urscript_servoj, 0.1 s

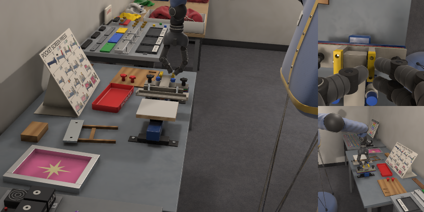R joints 106 69 -119 123 -75 -4 -36, 572 -443 156, 0 0 -100, -100 3 0, 6, tips 0 -15 176, 15 14 177, -15 13 177. Torso joints 781. Base. Camera 487 1346 801, 7 -90 -42, -99 -10 5
servoj([1.8441, 1.2028, -2.0804, 2.1538, -1.3063, -0.0633, -0.6208])
rq_move(244)
set_thumb([0.000, -0.015, 0.176])
set_index([0.015, 0.014, 0.177])
set_middle([-0.015, 0.013, 0.177])
set_torso([0.781])
set_base([0.000, 0.000, 0.0000])

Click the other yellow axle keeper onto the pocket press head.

rq_move(227)
set_thumb([0.000, -0.020, 0.177])
set_index([0.015, 0.019, 0.178])
set_middle([-0.015, 0.019, 0.178])
set_base([0.000, 0.000, 0.0002])
